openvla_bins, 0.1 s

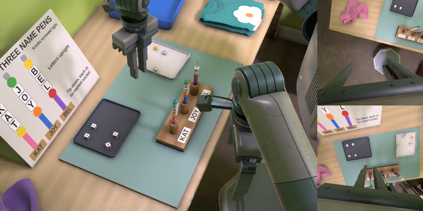R -59 -102 1204, 2 64 77, 68 -57 46, 24. L 166 131 887, 0 64 77, 3 -77 64, 128. Base. Camera 1098, 0 -64 -77

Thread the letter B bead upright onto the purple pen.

116 146 129 128 135 136 47 128 128 128 128 128 128 255 128 128 128
